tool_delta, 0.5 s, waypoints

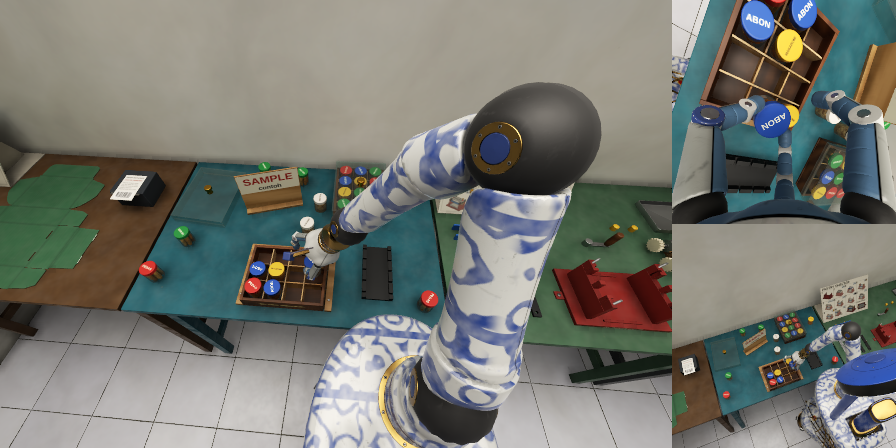R -71 657 361, -39 89 22, 12 -19 97, 55, tips 0 -33 146, 37 22 147, -25 16 147. Base. Camera 794, 0 81 58, 100 0 0

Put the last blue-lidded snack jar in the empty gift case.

R478490550500500500486t500507498i500500500m506491497 B500500500
